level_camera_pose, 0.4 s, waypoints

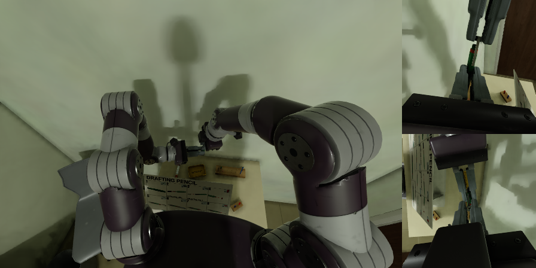R 15 541 381, -24 94 24, -18 -29 94, 10. L 1 610 399, 95 21 23, 17 27 -95, 12. Base. Camera 973, 0 78 63, 100 0 0
R504635345476594524482471594010 L500652350595521523517527405012 B500500500

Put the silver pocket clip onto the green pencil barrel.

R505636345481595525481471594008 L500652350595521523517527405000
